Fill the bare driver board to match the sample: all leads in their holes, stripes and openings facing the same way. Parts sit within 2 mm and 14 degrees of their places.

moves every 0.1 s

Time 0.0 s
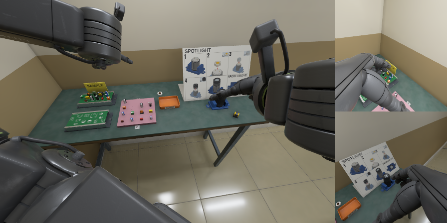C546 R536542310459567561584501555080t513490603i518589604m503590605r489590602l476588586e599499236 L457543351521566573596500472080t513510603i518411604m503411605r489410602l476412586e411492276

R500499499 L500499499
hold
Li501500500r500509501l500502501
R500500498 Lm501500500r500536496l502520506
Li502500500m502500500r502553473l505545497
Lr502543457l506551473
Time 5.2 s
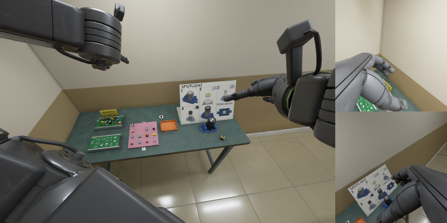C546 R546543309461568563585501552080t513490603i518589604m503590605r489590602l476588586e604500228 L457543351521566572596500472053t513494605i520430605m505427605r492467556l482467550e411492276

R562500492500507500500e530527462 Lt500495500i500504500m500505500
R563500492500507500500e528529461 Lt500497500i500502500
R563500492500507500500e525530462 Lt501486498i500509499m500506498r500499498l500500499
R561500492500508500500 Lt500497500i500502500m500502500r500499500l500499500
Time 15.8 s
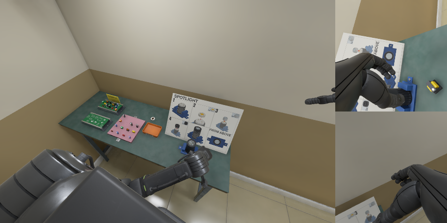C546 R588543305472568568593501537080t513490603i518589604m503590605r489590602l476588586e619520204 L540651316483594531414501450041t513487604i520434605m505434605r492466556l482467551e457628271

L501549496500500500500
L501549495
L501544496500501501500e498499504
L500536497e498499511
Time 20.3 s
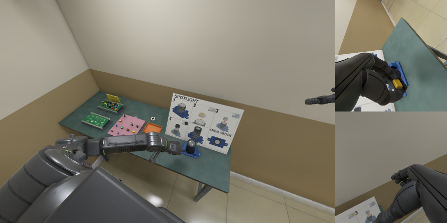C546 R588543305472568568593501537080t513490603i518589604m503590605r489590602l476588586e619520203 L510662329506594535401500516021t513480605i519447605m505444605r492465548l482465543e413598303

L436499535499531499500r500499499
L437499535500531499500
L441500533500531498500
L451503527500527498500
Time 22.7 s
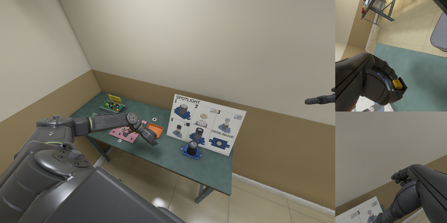C546 R587543306471567568593502537080t513490603i518589604m503590605r489590602l476588586e617520206 L477664347526593524428502569021t512480605i519447605m505444605r491464547l482465543e405585311

B519539523
B522547527
B525553531
B528558534
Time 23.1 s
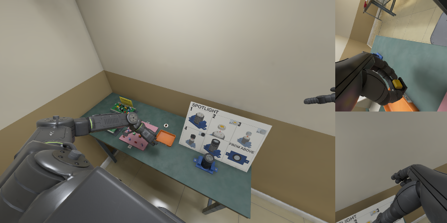C546 R587543306472568568593502537080t513490603i518589604m503590605r489590602l476588586e617520208 L477665346526594524428503569021t512480605i519447605m505444605r491464547l482465543e404585310

Lt501486496i500504499m500509497 B529562537
B530565538
B530565538
B530564537
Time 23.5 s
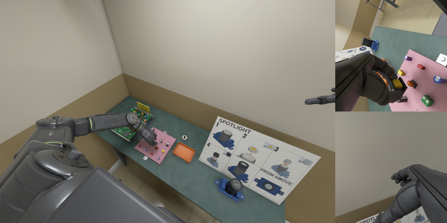C546 R587543305472568568593502537080t513490603i518589604m503590605r489590602l476588586e617520208 L477665346526594524428502569021t513479604i520447605m505444606r491464547l482465543e403585310

B529561536
B527557533
B524552530
B521545526
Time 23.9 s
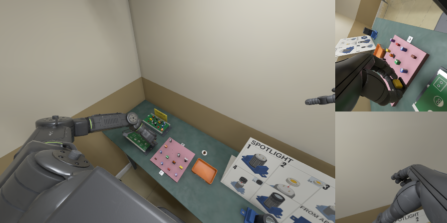C546 R587543305472568568593501537080t513490603i518589604m503590605r489590602l476588586e618520206 L477665345527593524428503569021t513479604i520447605m505444606r491464547l482465543e405585309

B518537522
B514528517
B509519511
L502498497 B504509505
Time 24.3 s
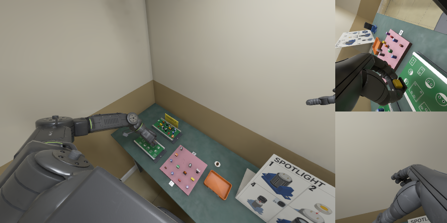C546 R588542305472568568593501537080t513490603i518589604m503590605r489590602l476588586e620521201 L478665345527593524428503569021t513479604i520447605m505444606r491464547l482465543e408585307

hold
hold
hold
hold
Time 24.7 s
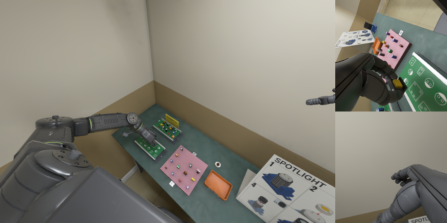C546 R588543305472567568593501537080t513490603i518589604m503590605r489590602l476588586e619520204 L477665346526593524428502569021t513479604i520447605m505444606r491464547l482465543e406585309

hold
L499503502
L500506501
L500512502
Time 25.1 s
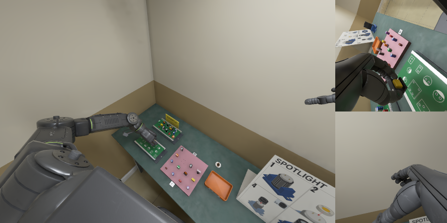C546 R588543305472568568593501537080t513490603i518589604m503590605r489590602l476588586e619520203 L477666346526593524428503569021t513479604i520447605m505444606r491464547l482465543e408586308

L500518502
L500519502
L500515501
L500509500
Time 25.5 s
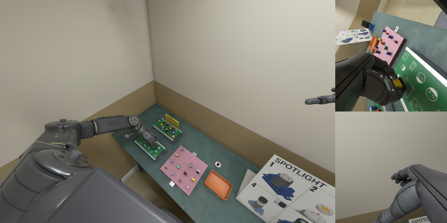C546 R588543305472568568593501537080t513490603i518589604m503590605r489590602l476588586e619520204 L477671347527593524428503569021t513479604i520447605m505444606r491464547l482465543e411590309

L499503499501500501500
hold
L500499499
hold
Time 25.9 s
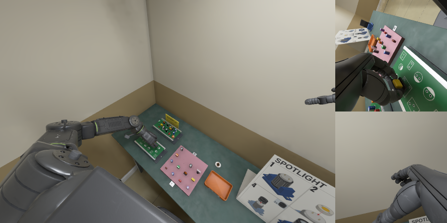C546 R587543305472568568593501537080t513490603i518589604m503590605r489590602l476588586e619520203 L477673347526593524428502569021t513479604i520447605m505444606r491464547l482465543e411590308

hold
L499501498502502498500
L499502498503503497500
L498503497
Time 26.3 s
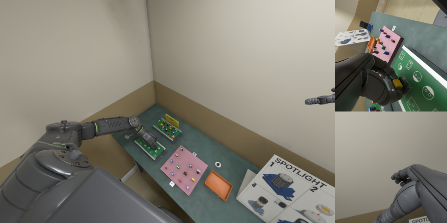C546 R588543305472568568593501537080t513490603i518589604m503590605r489590602l476588586e619520203 L477673347528593526429502571021t513479604i520447605m505444606r491464547l482465543e411591308

L499503498502501499500
L500503498
L500503499
L500502499
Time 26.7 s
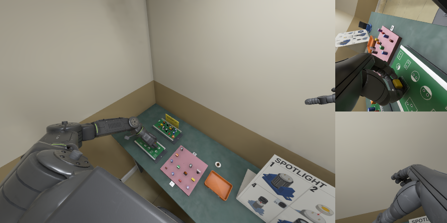C546 R588543305472568568593501537080t513490603i518589604m503590605r489590602l476588586e619520203 L477674347529592526430501571021t513479604i520447605m505444606r491464547l482465543e411592308

hold
hold
Lm500510496
hold
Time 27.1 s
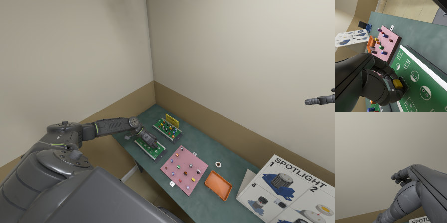C546 R588543305472568568593501537080t513490603i518589604m503590605r489590602l476588586e619520203 L477675347529592526430501571021t513479604i520447605m506444606r491464547l482465543e411592308

hold
L500500499
Lt500489498i500503500m499508497
Lt500496499i500501500m500503499
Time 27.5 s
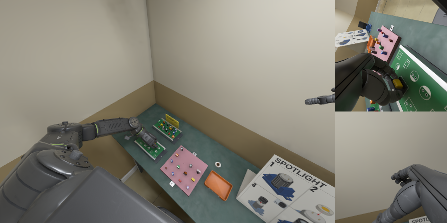C546 R588543305472568568593501537080t513490603i518589604m503590605r489590602l476588586e619520203 L477675347529592526430501571021t513480605i520447605m505444605r491464547l482465543e411592308

Lt500501500i500499500m500499500
Lt500501500
Lt500501500i500498500m500498500
Lt500502500i500497500m500498500
Lt500505500i500492500m500494500r500501501l500500501
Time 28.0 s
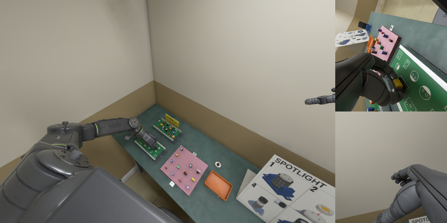C546 R588543305472568568593501537080t513490603i518589604m503590605r489590602l476588586e619520203 L477675347529592526430501571027t513482605i520444605m506441606r491464547l482465543e411592308

Li500492500m500494500r500500503l500501503
Lt500503500i500494500r500501504
Lr500501502l501502503
Lr501502504l501501503
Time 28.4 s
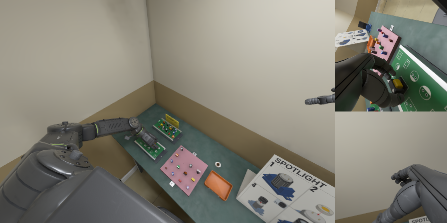C546 R588543305472568568593501537080t513490603i518589604m503590605r489590602l476588586e619520203 L477675347529592526430501571037t513486605i520437605m506436606r491465551l482467547e411592308

Li500499500r500501504l501501502
Lt500499500
L500495499r500500502l500500502
L500490499
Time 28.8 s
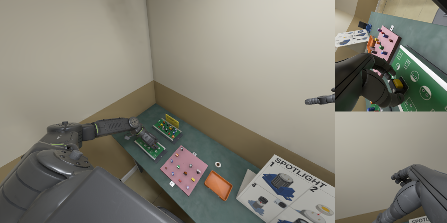C546 R588543305472568568593501537080t513490603i518589604m503590605r489590602l476588586e619520203 L477674347529592526430501571037t513486605i520436605m506436606r492466555l482467549e411592308

L501484497500501500500
L505481492500502500500
L515485478499505500500
L527491461499508501500t500497500i500503500m500504500
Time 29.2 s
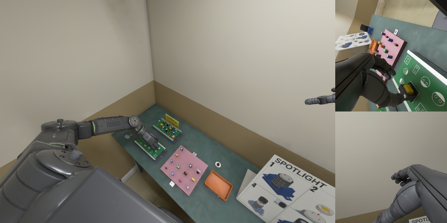C546 R588543305472568568593501537080t513490603i518589604m503590605r489590602l476588586e619520203 L479670345529592526431501573037t513485605i520436605m506436606r492466555l482467550e409589308

L539496444499511502500t500495500i500505500m500506500e505502503
L547498433498514503500t499495500m500506500
L551499427498515503500t500499500i499500500m500501499
L551502427498516503500t500495499i499502500m499503499r500500499l500500499
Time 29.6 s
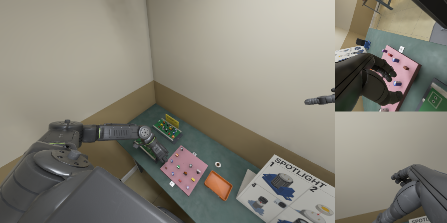C546 R588543305472568568593501537080t513490603i518589604m503590605r489590602l476588586e619520203 L493669325529594520442500582027t513481605i520440605m506442605r492466555l482467550e411591309

L544508436499513502500t500498500i500502500m500501500r499500500l501500500
L535514449499511502500t500497500i500501500m500502500r499500500
L522516467499507501500t500493498i500504499m500504499r500500499l500500499
L511514483t500501500i500501500m500499500r501500500l500500501
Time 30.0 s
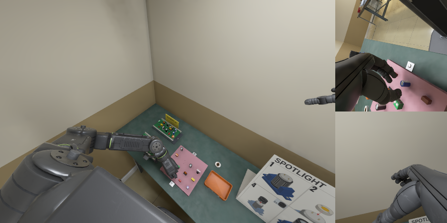C546 R587543305472568568593501537080t513490603i518589604m503590605r489590602l476588586e619520204 L506674306529595515454500589018t513475604i520443605m505445605r491466555l482467549e420599309

Ll500500501
Lm500498501r500500501l500500501
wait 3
L500500499
L499501499
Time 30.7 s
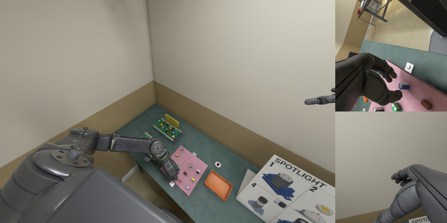C546 R588543305472568568593501537080t513490603i518589604m503590605r489590602l476588586e619520204 L507675305529595514455500589024t513479604i520443605m505443606r492466556l482467551e421600308

L499503499
L498507499500499500500
L498510499
L499511499t500495500i500504500m500506500
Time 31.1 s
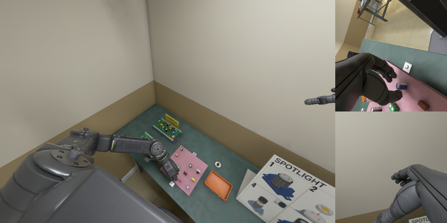C546 R588543305472568568593501537080t513490603i518589604m503590605r489590602l476588586e619520203 L507677305529595514454500589024t513479604i520443605m505443606r492466556l482467551e421601308

L499510500
L500507500t500495500i500504500m500506499
Lt500496500i500504500m500506499
Lt500496500i500504500m500505500
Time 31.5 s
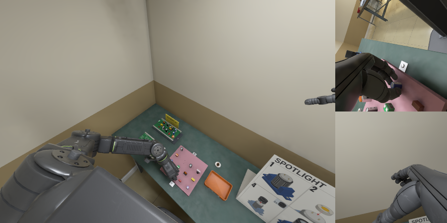C546 R588543305472568568593501537080t513490603i518589604m503590605r489590602l476588586e619520203 L507680305529595514454501589012t513474604i520447605m505450605r492466556l482467551e422602307

L499500499t500496500i500505500m500504500
Lt500501500i500505500m500499500
Li500505500
Li500505500
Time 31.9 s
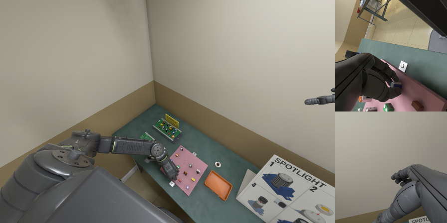C546 R588543305472568568593501537080t513490603i518589604m503590605r489590602l476588586e619520204 L507680305529595515454500589009t513474605i520453606m505451605r492466556l482467551e422602307

Lt500495499i500501499m500502499
L500499499t500491498i499502499m500504499r500500498l501500498
L500495499
L500489499i499503499m499504499r500500497l501500498
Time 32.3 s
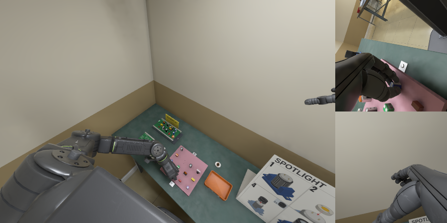C546 R588543305472568568593501537080t513490603i518589604m503590605r489590602l476588586e619520204 L507680305529595515454500589006t513472604i520454605m506451606r492466554l482467549e422602307

L499480500t501492497i499504498m499506497l501500498
L499474501500498500500t501491497r500500498
L497475505500493500500r500500498l500500498
L494481509500487500500t500490497r500500498l500500498
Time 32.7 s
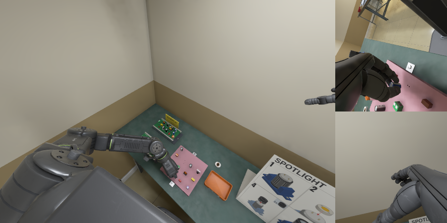C546 R588543305472568568593501537080t513490603i518589604m503590605r489590602l476588586e619520203 L506674306529595515453500588005t513471604i519455605m505452605r492466552l483467547e419599308

L490490515500479500500t500489496i499504498m500506497r500500498l500500498
L487495521500472500500t500492498i499503499m500505498r500500498l500500498
L484498527500465500500r500499498
L482499531500460499500t500491498l500499499
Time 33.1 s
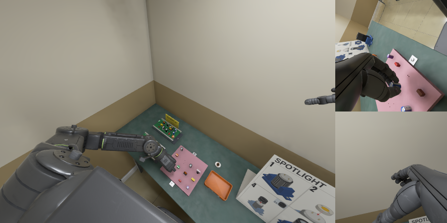C546 R588543305472568568593501537080t513490603i518589604m503590605r489590602l476588586e619520203 L503670313522595523429500570005t513471604i519455605m505452605r492466549l482467545e413595306

L481499534500457499500t500489497m500506497r500499499l500499499
L481499535501456499500t500488496i500504498m500507497r500499499
L481500535501455500500i499505498l500499499
L482500535501455500500
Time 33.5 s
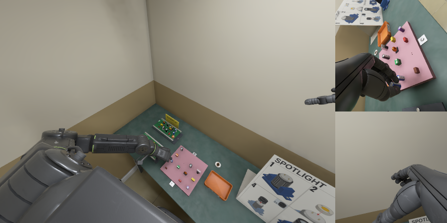C546 R588543305472568568593501537080t513490603i518589604m503590605r489590602l476588586e619520203 L496670324509595530404500528005t513471604i520455604m505452605r492465548l482466543e407594301

L482499535501455500500i499504499m499508496r499499499
L481499536501456500500
L482500533501459500500
L483501529501464500500
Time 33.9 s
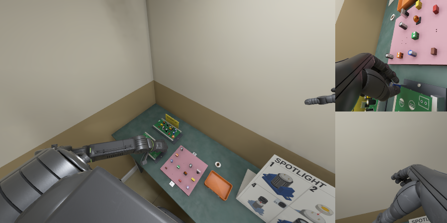C546 R588543305472568568593501537080t513490603i518589604m503590605r489590602l476588586e619520204 L490670336494595531402501479004t513471604i519455605m504452605r491464547l482465543e407602289

L487505521501472500500
L491509515501480501500
L494511508501488501500
L497510504
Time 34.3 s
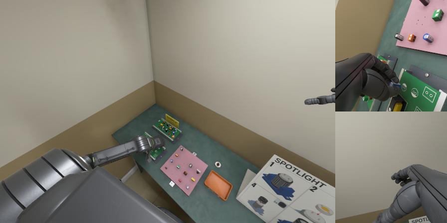C546 R588543305472568568593501537080t513490603i518589604m503590605r489590602l476588586e619520204 L486672342487595528411501455004t513471604i519455605m504452605r491464547l482465543e411609282

hold
Lt499493497i500501499m501506497l500499500
hold
hold
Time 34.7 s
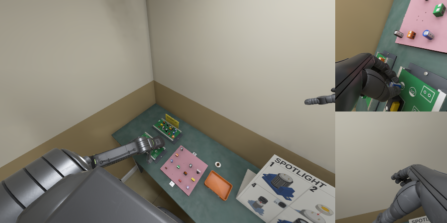C546 R588543305472568568593501537080t513490603i518589604m503590605r489590602l476588586e619520204 L486674343485595528412501452005t513471604i520455604m505452605r491464547l481465543e411610281

hold
L500500499499501499500
L500501500498501498500
L500501501497502497500
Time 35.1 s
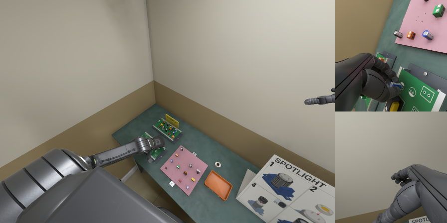C546 R588543305472568568593501537080t513490603i518589604m503590605r489590602l476588586e619520204 L486674343486595528412501452005t512472604i520455604m506452605r491464547l481465543e411610282

L500501501497502497500
L500502501
L499504500498501499500
L500504499
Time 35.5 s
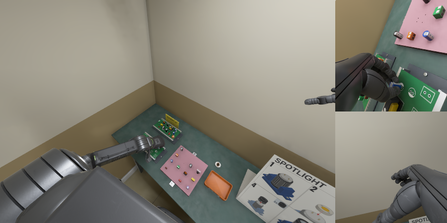C546 R588543305472568568593501537080t513490603i518589604m503590605r489590602l476588586e619520204 L486675343489596525411502454005t512472604i520455604m506452605r491464547l481465543e411609284

L500503499
hold
hold
hold
L499500499
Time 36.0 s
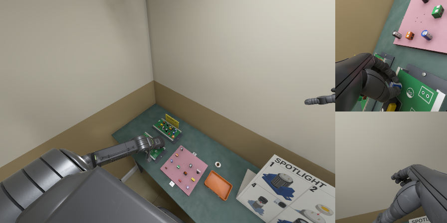C546 R588543305472568568593501537080t513490603i518589604m503590605r489590602l476588586e619520204 L486676343489596524411502454005t512472604i520455604m506452605r491464547l481465543e411609284

L499501499t500493498i500500501m499505497
Lt500498499i500500501m500502499
Lt500501500i500500499m500499500
Lt500501500i500499499
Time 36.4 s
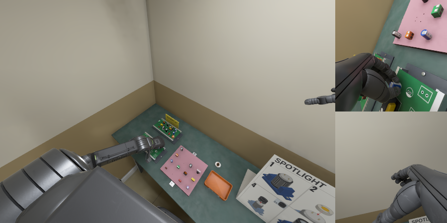C546 R588543305472568568593501537080t513490603i518589604m503590605r489590602l476588586e619520204 L486676343489596524411502454007t513473604i520455605m506451605r491464547l481465543e411609284

Lt500502500i500498499m500498500
Lt500502500i500497500m500498500
Lt500504500i500496500m500496500
Lt500503500i500494501m500495500r500500501l500500501
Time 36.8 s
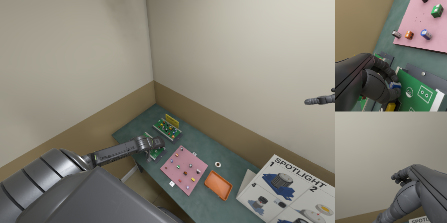C546 R588543305472568568593501537080t513490603i518589604m503590605r489590602l476588586e619520204 L486676343489596524411502454012t512475604i520452604m506448605r491464547l481465543e411609284

Lt500501500i500494501r501502503l501502504
Li500495501r500502505l500501503
Lr500501503l501502504
Lr500500502l500501503
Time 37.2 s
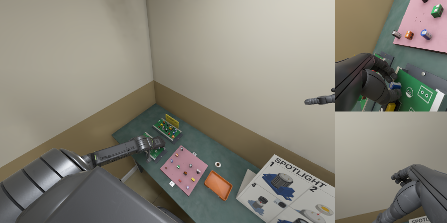C546 R588543305472568568593501537080t513490603i518589604m503590605r489590602l476588586e619520204 L486676343489596524411502454019t512476604i520445605m506444605r491466551l482467547e411609284

L500498499r500500502l501501502
L500495499t500501500l500500501
L500490499t500502500i500498500m500499500r500500502l500500501
L501484498r500500502l500500501
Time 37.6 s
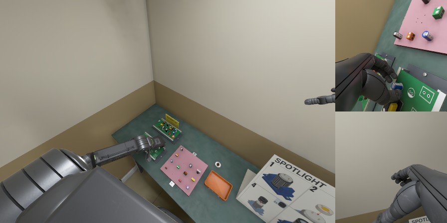C546 R588543305472568568593501537080t513490603i518589604m503590605r489590602l476588586e619520204 L486675343489596524411502454020t512477604i520445605m506444605r492466553l482467549e411609284

L504481496500499500500i500499500
L514484491500497499500r500500501
L526489483500495499500r500500501
L542495473499492499500
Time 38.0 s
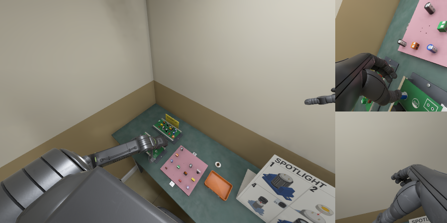C546 R588543305472568568593501537080t513490603i518589604m503590605r489590602l476588586e619520204 L492670340489596524413502451022t512478604i520443605m506443605r492466555l482467550e412610283

L555498465498489500500
L566499459498487500500
L571499456498486500500
L573498455499486499500
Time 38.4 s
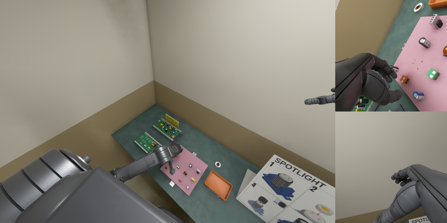C546 R588543305472568568593501537080t513490603i518589604m503590605r489590602l476588586e619520204 L510670329486597520420501441022t512478604i520443605m506443605r492466555l482467550e430623273

L572498455499486499500e569520475
L568498456499487499500e566513481
L563499460499488499500e561507484
L551504468499491499500
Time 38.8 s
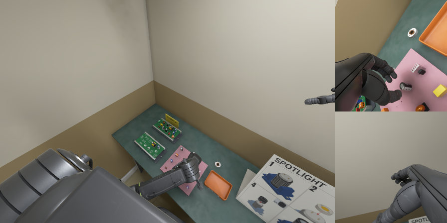C546 R588543305472568568593501537080t513490603i518589604m503590605r489590602l476588586e619520204 L533670315484597516430500429022t512478604i520443605m506443605r492466556l482467550e452628265

L538507476499493499500
R498499499 L522509485
L509509492
hold
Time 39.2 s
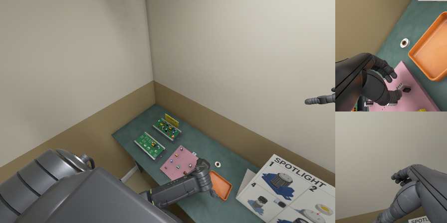C546 R587543305472568568593502537080t513490603i518589604m503590605r489590602l476588586e618520204 L543673309483598515435500424022t512478604i520443605m506443605r492466556l482467550e462628261

hold
hold
L499500500
hold
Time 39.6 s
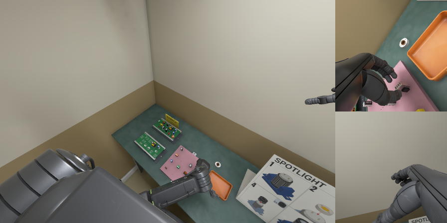C546 R588543305472568568593501537080t513490603i518589604m503590605r489590602l476588586e619520204 L543673308484598514434500424022t512478604i520443605m506443605r492466556l482467550e463628261

hold
L499502501
L499504502500499500500
L499507502
L499509501t500498500i500503500m500502500
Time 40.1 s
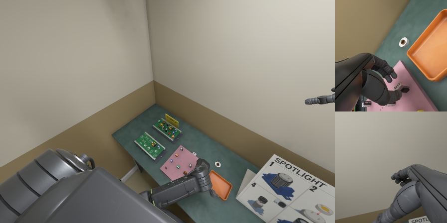C546 R588543305472568568593501537080t513490603i518589604m503590605r489590602l476588586e619520204 L543674309484598514435500424022t512478604i520443605m506443605r492466556l482467550e463628261

L499509500t500496500i500505500m500504500
L499508500i500505500m500504500
Lt500497500i500505500m500505500
Lt500497500i500505500m500505500
